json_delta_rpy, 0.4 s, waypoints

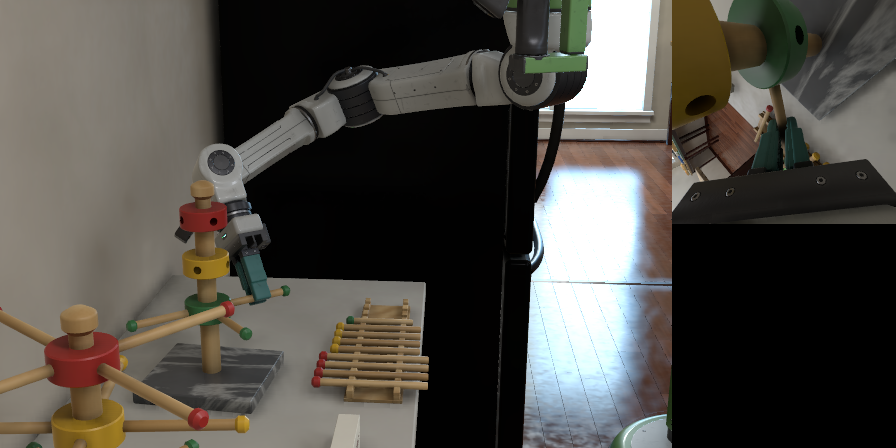R 804 -10 130, -20 55 -81, 27 -76 -59, 11. Base. Camera 1017 1441 671, -22 -93 -28, -97 23 -1

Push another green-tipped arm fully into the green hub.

{"arm": {"position": {"x": 17.8, "y": 5.8, "z": 0.7}, "rotation": {"roll": 0.2, "pitch": -0.7, "yaw": -0.7}, "grip": 0.01}, "base": {"forward": 0.1, "left": -0.1, "turn_left": 0.0}}
